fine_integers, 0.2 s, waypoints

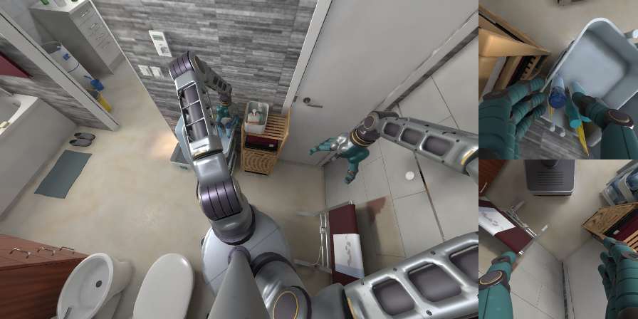R 647 85 1119, 0 0 -100, 0 100 0, 202, tips 0 -119 232, 37 116 235, 0 116 235, -37 116 235. L 413 823 864, -1 0 -100, -98 18 1, 64, tips 0 48 232, 37 -45 235, 0 -45 235, -37 -45 235. Camera 12 58 1923, 25 37 -89, 83 -56 0
64703,8521,111864,7,-31395,35,20170,0,-11902,23208,3685,11634,23473,0,11634,23473,-3685,11634,23473,41340,82263,86388,20059,-24089,-40,6413,0,4760,23199,3685,-4480,23484,0,-4483,23486,-3685,-4478,23484

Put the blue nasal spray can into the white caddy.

64713,8514,111865,1,-31395,35,20170,0,-11900,23209,3685,11633,23473,0,11633,23473,-3685,11633,23473,41344,82260,86388,20057,-24093,-44,6408,0,4758,23216,3685,-4451,23498,0,-4454,23500,-3685,-4449,23498
